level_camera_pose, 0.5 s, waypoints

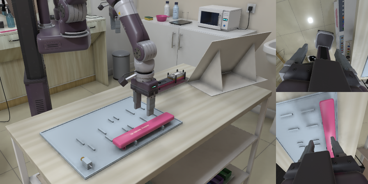R 21 478 850, -1 100 2, 68 2 -74, 58. L -135 337 1568, 0 100 0, 34 0 -94, 94. Base. Camera 572, 0 43 90, 100 0 0
R505619462499600502568502426058 L466584642500600500534500406094 B500500500

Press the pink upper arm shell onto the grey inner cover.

R508625454500600501568501426058
